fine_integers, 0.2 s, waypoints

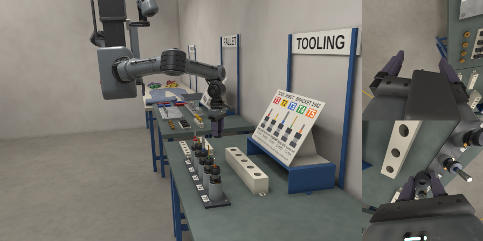R 459 -357 1030, 0 -1 -100, -75 -67 0, 41. L 100 581 1108, 0 0 -100, 91 -41 0, 94. Base. Camera 69 -1671 1446, 15 96 -25, 98 -17 -5
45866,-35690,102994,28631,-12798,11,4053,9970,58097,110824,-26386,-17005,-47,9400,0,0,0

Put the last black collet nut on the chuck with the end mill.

44567,-31909,104021,29509,-10638,38,99,9966,58090,110820,-26391,-17008,-49,9400,0,-1,-1
